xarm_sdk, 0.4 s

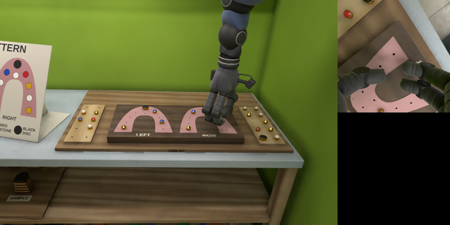R 770 -318 69, 0 0 -100, -96 27 0, 24, tips 0 -25 158, 15 23 160, -15 22 160. Base. Camera 10 -442 484, 82 33 -47, 39 -92 4
arm.set_servo_cartesian([769.8, -318.2, 69.2, -179.8, 0.1, -105.4])
arm.set_gripper_position(136)
arm.move_thumb(0.0, -24.5, 158.4)
arm.move_index(15.2, 22.8, 160.3)
arm.move_middle(-15.2, 21.9, 159.9)
base.move(0.0, 0.0, 0.0)

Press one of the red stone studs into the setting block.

arm.set_servo_cartesian([814.0, -393.1, 67.8, -179.6, 0.0, -105.4])
arm.set_gripper_position(135)
arm.move_thumb(0.0, -24.4, 158.1)
arm.move_index(15.2, 23.3, 160.2)
arm.move_middle(-15.2, 22.1, 160.0)
base.move(0.0, 0.1, 0.0)
